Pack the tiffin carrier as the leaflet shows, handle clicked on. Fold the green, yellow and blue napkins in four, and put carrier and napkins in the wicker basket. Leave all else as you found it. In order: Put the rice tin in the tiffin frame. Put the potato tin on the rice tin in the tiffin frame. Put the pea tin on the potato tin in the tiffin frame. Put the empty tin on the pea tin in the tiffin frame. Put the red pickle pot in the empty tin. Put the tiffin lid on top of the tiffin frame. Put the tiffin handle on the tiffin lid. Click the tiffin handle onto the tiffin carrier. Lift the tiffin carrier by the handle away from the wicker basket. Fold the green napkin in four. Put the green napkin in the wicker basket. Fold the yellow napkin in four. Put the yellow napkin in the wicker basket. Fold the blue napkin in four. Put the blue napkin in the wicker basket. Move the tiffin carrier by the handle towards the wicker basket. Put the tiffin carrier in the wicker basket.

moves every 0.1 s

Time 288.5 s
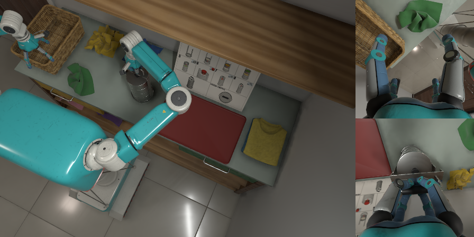C570 R451765413491600504474494596000t500495623i505500622m500506622r494500623e500725354 L339762433500600500591500459126t500573623i573500623m500427623r427500623e269731429

Rr526498481
Rr526498481
Rr526498481
Rr526498481
Rr526498481
Rr526498481
Rr526498481
Rr526498481
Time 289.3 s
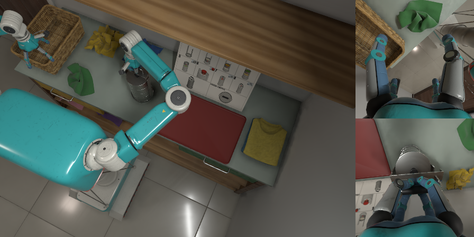C570 R451765413491600504474494596000t500495623i505500622m500506622r494500623e499726355 L339762433500600500591500459126t500573623i573500623m500427623r427500623e269731429

Rr526498481
Rr526498481
Rr526498481
R500499498r526498481
Rr526498481
R500499499500499499500r526498481
R501500499499499499500t501521486r526498481
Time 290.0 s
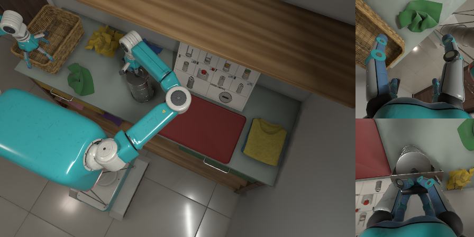C570 R451766413492600504474494596000t500495623i505500622m500506622r494500623e499726355 L339762433500600500591500459126t500573623i573500623m500427623r427500623e269731429

R501500499499499499500t501521486r526498481
R501500499499499498500t501521485r526498481
R501500499499499498500t501521485r526498481
R501500499499499499500t501521485r526498481
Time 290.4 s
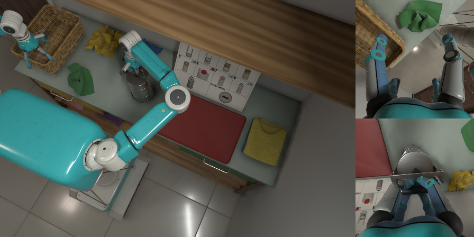C570 R452766412494600502472497596000t500495623i505500622m500506622r494500623e499726355 L339762433500600500591500459126t500573623i573500623m500427623r427500623e269731429

R501499499499499499500t501521485r526497481
R500499498499500499500t501521485r526497481
Rt501521485r526497481
R500499499t501521485r526497481
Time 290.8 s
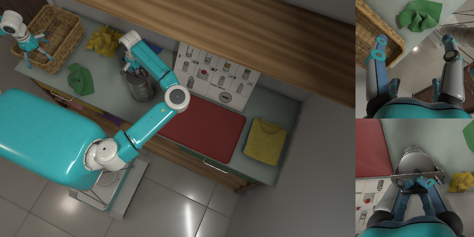C570 R452767412495600500471498596000t500495623i505500622m500506622r494500623e499725356 L339762433500600500591500459126t500573623i573500623m500427623r427500623e269731429

Rt501521485r526497481
Rt501521484r525497481
Rt501521484r525497481
R499499499t501521485r525497482
R499500499t501521485r525497481
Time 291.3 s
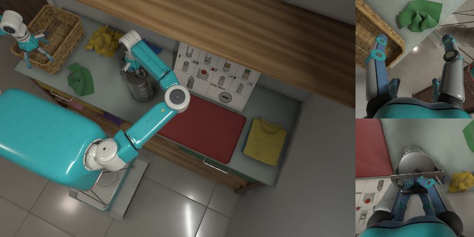C570 R452767412495600500472498596000t500495623i506500622m500506622r494500623e499726356 L339762433500600500591500459126t500573623i573500623m500427623r427500623e269731429

R499502499t501521485r526497481
R500504499t501521485r525497481
R500505499t501521485r525497481
R500505499t501521485r525497482
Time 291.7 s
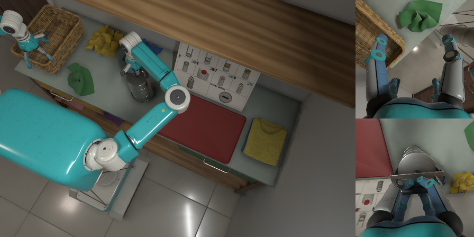C570 R452769412495600500472498596000t500495623i506500622m500506622r494500623e499727356 L339762433500600500591500459126t500573623i573500623m500427623r427500623e269731429

R499504500t501521485r525497482
R499504500t501521485r525497482
R499504499t501521485r525497482
R499505499t501521485r525497482
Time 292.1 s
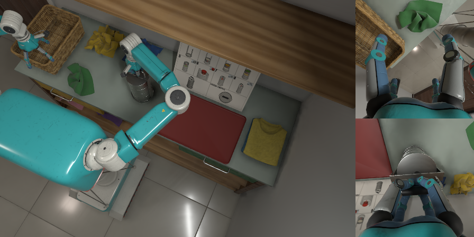C570 R452772412495600500472498596000t500495623i506500622m500506622r494500623e499728356 L339762433500600500591500459126t500573623i573500623m500427623r427500623e269731429

R500505499t501521485r525497481
R500503499t500519486r527500478
R500501499
Rr527500479
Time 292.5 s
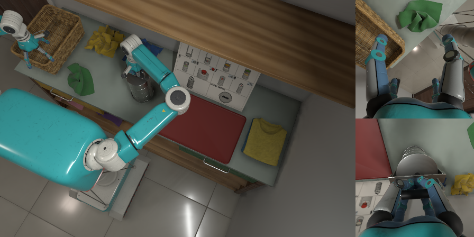C570 R452773412495600500472498596000t500495623i506500622m500506622r494500622e499729356 L339762433500600500591500459126t500573623i573500623m500427623r427500623e269731429

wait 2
R500500499
R499502500
R499504500t500514491i482500487m500482488r520500487
R499504499t500507496i492500495m500492495r510500494
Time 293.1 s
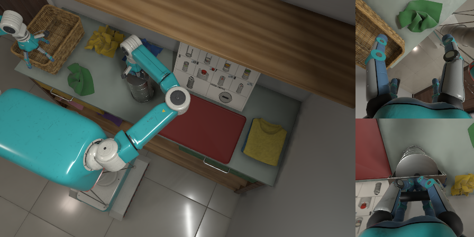C570 R452775413495600500472498596000t500495623i506500622m500506622r494500623e499730356 L339762433500600500591500459126t500573623i573500623m500427623r427500623e269731429

R500503499t500503498i498500498m500498499r504500498
R500504499t500506496i493500495m500493496r509500495
R500506499t500513491i482500487m500482488r519500487
R500508499t500520486i473500479m500474479r527500478
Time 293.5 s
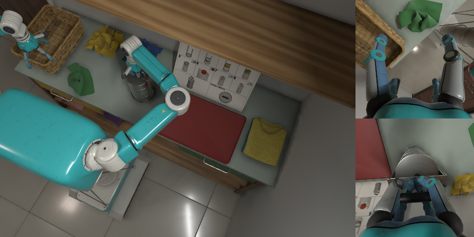C570 R452775413495600501472498596000t500494622i507500622m500506622r494500622e499730356 L338762433500600500591500459126t500573623i573500623m500427623r427500623e269731429

R499509500i474500480m500474480r527500479
R499509500i474500481
Rt500519487
L500499501
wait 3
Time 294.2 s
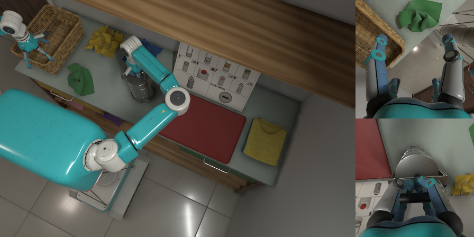C570 R452775412495600501472498596000t500495622i506500622m500506621r494500622e499730356 L338762433500600500591500459126t500573623i573500623m500427623r427500623e269731429

R499505500t500527478i465500466m500466467r536500465
R499502500t500532470i460500453m500461455r541500452
R499500500t500532469i460500452m500461454r541500451
R499497500m500461454
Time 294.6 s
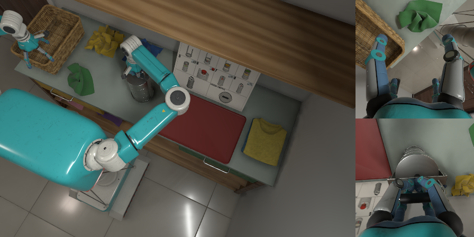C570 R452775412495600500472498596000t500496622i505500621m500505621r495500622e499730356 L339762433500600500591500459126t500573623i573500623m500427623r427500623e269731429

R499494500t500502501i498500501m500499502r502500501
R500491500
R500491500i497500501m500498502r503500501
R500491499t500512493i483500490m500483490r518500489
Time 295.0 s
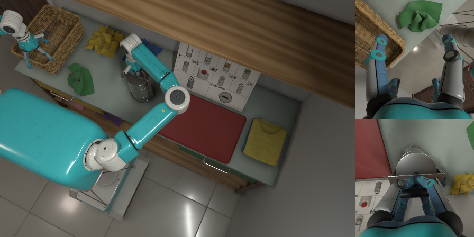C570 R451772413495600500472498596001t500493625i508500625m500507625r492500625e499729356 L339762433500600500591500459126t500573623i573500623m500427623r427500623e269731429

R499492499t500527479i464500469m500465469r537500468
R499493500t500536465i456500445m500457446r545500444
Rt500535465i457500445m500458446r544500444
R500498499
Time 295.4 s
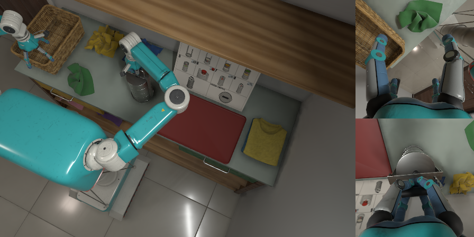C570 R451771413495600500472498596000t500496623i505500623m500504623r495500624e498728356 L339762433500600500591500459126t500573623i573500623m500427623r427500623e269731429

Rt500534466m500459448
R500498499
R499497499
R499495500
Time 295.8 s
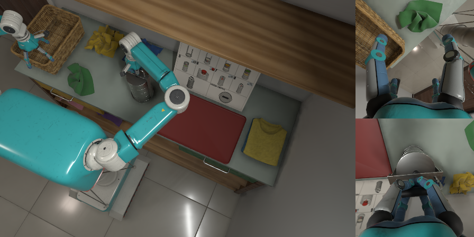C570 R451770413495600500472498596000t500496623i505500623m500504623r495500624e498728356 L339762433500600500591500459126t500573623i573500623m500427623r427500623e269731429

R499493499500499499500
R500492499
R499491499500499499500t500534467
R500491499500499498500
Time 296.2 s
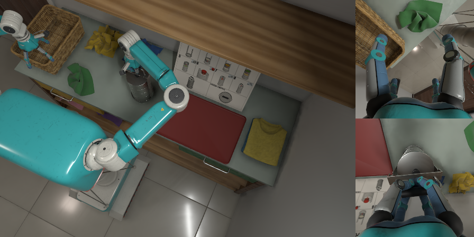C570 R451767413496600500470499595000t500496623i505500623m500504623r495500624e498726357 L339762433500600500591500459126t500573623i573500623m500427623r427500623e269731429

R499492499
R499494499501499499500
hold
hold
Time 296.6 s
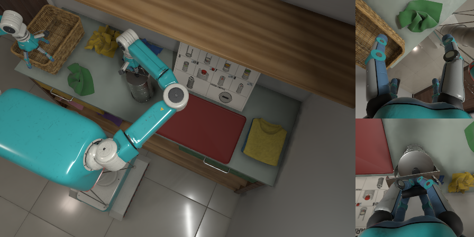C570 R451766413498600501469498595000t500496623i505500623m500504623r495500624e497725357 L339762433500600500591500459126t500573623i573500623m500427623r427500623e269731429

hold
R500499499500500501500
hold
R500499499501501502500
R500499499501501503500m500459447
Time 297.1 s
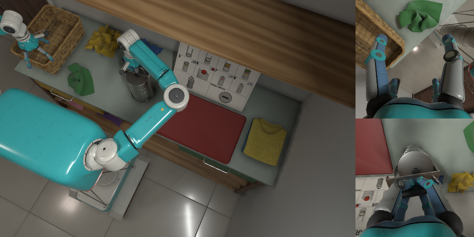C570 R451766413496600501470497595000t500496623i505500623m500504623r495500624e498725356 L339762433500600500591500459126t500573623i573500623m500427623r427500623e269731429

R500500499501501504500
R499500499501501504500
R499500499501501503500
R499500499501501503500
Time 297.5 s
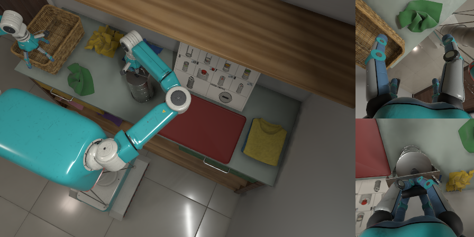C570 R451766413491600503471495596000t500496623i505500623m500504622r495500624e499727355 L339762433500600500591500459126t500573623i573500623m500427623r427500623e269731429

R500499499501501503500
R500499499
hold
hold
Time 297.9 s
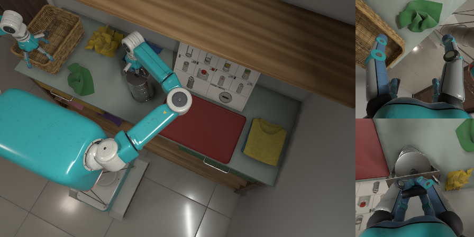C570 R451767413488599504472493596000t500496623i505500623m500504622r495500624e500728354 L339762433500600500591500459126t500573623i573500623m500427623r427500623e269731429

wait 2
R499500499
R498501499
R498503499
R499504499
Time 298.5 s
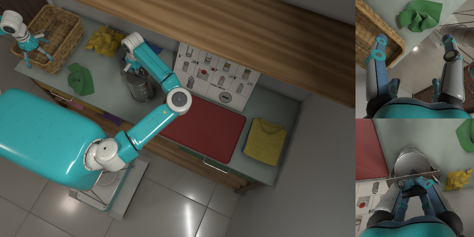C570 R451768413488599504472493596000t500496623i505500623m500504622r495500624e500728354 L339762433500600500591500459126t500573623i573500623m500427623r427500623e269731429

R499505499500500499500
R499504499500499498500
R499504499499499498500
R500505499499500498500
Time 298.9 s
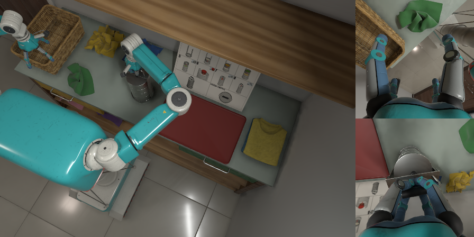C570 R450770413490599503471494596000t500496623i505500623m500504622r495500624e500729355 L339762433500600500591500459126t500573623i573500623m500427623r427500623e269731429

R500505500500500498500
R499505500500499498500t500534466m500459448
R499504499
R500502499499500499500t500533469i458500450m500460452r542500449
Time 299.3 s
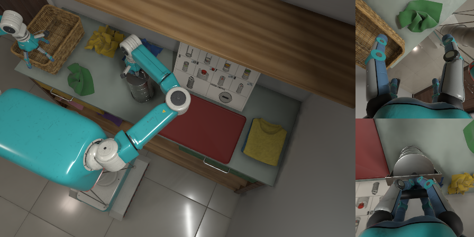C570 R450773413493600502471496595000t500496623i505500623m500504623r495500624e499730356 L339762433500600500591500459126t500573623i573500623m500427623r427500623e269731429

R500501499t500533468i458500449m500459451r543500448
Rt500534466i457500446m500459448r543500445
hold
R500498499r543500444
hold
R500499499500500499500t500532469i459500450m500460452r542500449
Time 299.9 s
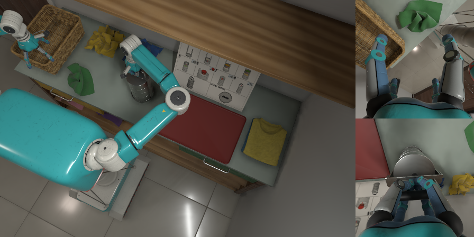C570 R450774413493600502471496596000t500496623i505500623m500504623r495500624e499730356 L339762433500600500591500459126t500573623i573500623m500427623r427500623e269731429

R500500500500499498500t500528475i463500461m500464462r538500460
R500500500500499498500t500522482i469500472m500470473r532500471
R500500500500499498500t500517488i476500481m500477482r525500481
Rt500510493i485500490m500486490r516500489
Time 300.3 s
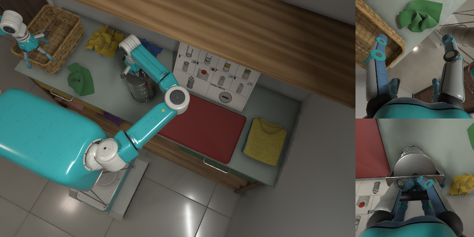C570 R451774413496600501470497595000t500495623i506500623m500505623r494500624e498730357 L339762433500600500591500459126t500573623i573500623m500427623r427500623e269731429

R500500500500499498500t500503497i495500497m500496497r506500496
R500500500t500503497i496500497m500497497r505500497
R499501500t500503497r505500497
R499502499500500499500i495500497
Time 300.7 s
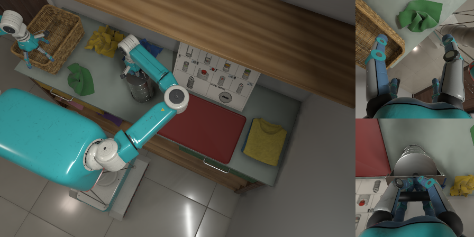C570 R451775413498600501469498595000t500493623i508500624m500507623r493500624e498730357 L339762433500600500591500459126t500573623i573500623m500427623r427500623e269731429

R500504499
R500505499
R500507499
R500509499r505500498
R500510499i495500498m500496498
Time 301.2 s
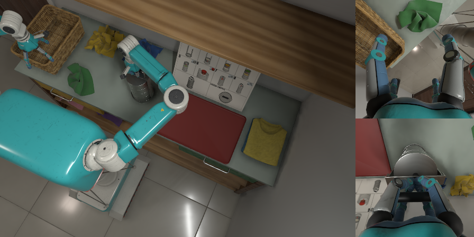C570 R451775413499600502469498595000t500493622i508500623m500507622r493500623e498730357 L338762433500600500591500459126t500573623i573500623m500427623r427500623e269731429

R500512499
R500514499
R499514499t500503498
R499515499r504500498
Ri496500498
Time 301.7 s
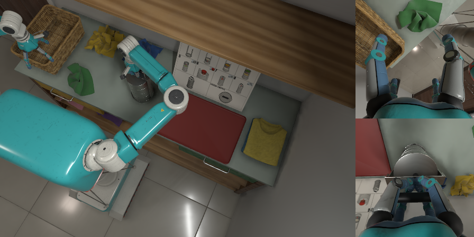C570 R451775413499600502469497595001t500493622i507500622m500507622r492500623e498730357 L338762433500600500591500459126t500573623i573500623m500427623r427500623e269731429

R500515499
Rt500510495i487500493m500487492r514500493
Rt500523483i469500474m500469474r532500474
Rt500533470i459500452m500459452r542500452
Rt500533468i458500449m500460450r543500449
Rt500532469i458500450m500460451
Ri458500451
Rt500532470
Rr543500450
Rm500460452
R500510500t500533469i458500450
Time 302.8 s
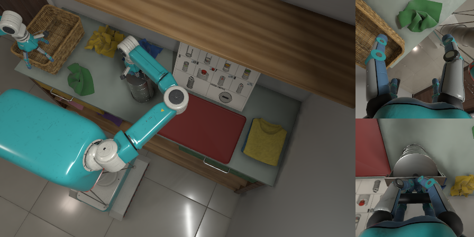C570 R451776413499600502469498595000t500496621i506500622m500504621r494500622e498731357 L338762433500600500591500459126t500573623i573500623m500427623r427500623e269731429

R500507499i457500450m500459451
R500504499r543500449
R500501499i457500449
R500499499m500459450r543500448
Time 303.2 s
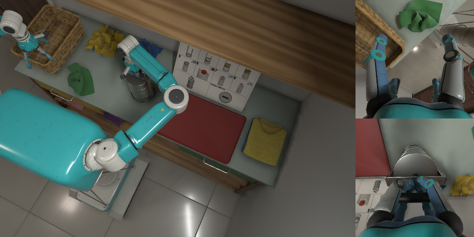C570 R451775413499600501469498595000t500496622i505500623m500504622r495500623e498730357 L338762433500600500591500459126t500573623i573500623m500427623r427500623e269731429

R500496499i457500448r543500447
R500493499i457500447
R500491500
R499491499
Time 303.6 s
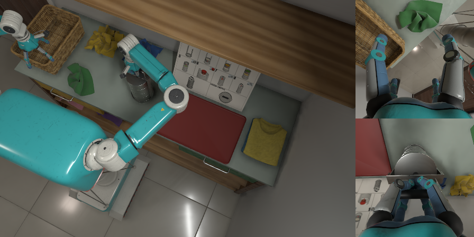C570 R451773413498600501469498595000t500496622i505500623m500504622r495500623e497729357 L339762433500600500591500459126t500573623i573500623m500427623r427500623e269731429

hold
R500497500t500532470i459500450m500460453r542500450
Ri458500450r543500450
Rt500529476i461500460m500463463r539500460
Rt500524483i467500471m500469473r534500471
R500497499t500519488i473500480m500475482r528500480
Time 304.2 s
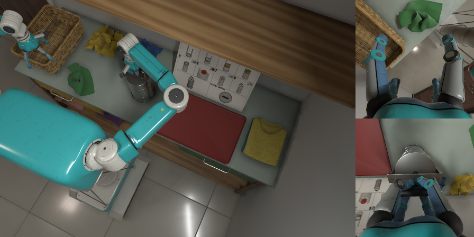C570 R451772413498600501469498595000t500496623i506500623m500505622r494500623e497729358 L339762433500600500591500459126t500573623i573500623m500427623r427500623e269731429

R500495499
R500493500t500521485i470500477m500472478r531500476
R499492500t500525481i466500471m500468472r535500470
R499492500t500528477i463500464m500465466r538500463
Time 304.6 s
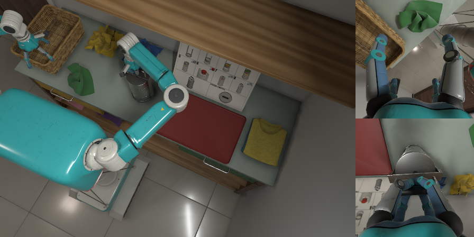C570 R451772413498600501469499595000t500495624i506500624m500505623r494500624e497728358 L339762433500600500591500459126t500573623i573500623m500427623r427500623e269731429

R499491499t500531473i460500458m500462460r541500457
Rt500533469i458500452m500460454r543500451
Rt500535465i457500445m500459448r544500444
hold
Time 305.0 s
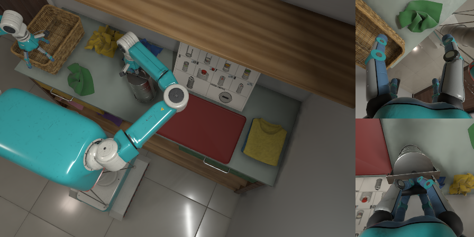C570 R451771413498600501469499595000t500496623i505500623m500504622r494500624e497728358 L339762433500600500591500459126t500573623i573500623m500427623r427500623e269731429

hold
hold
hold
hold
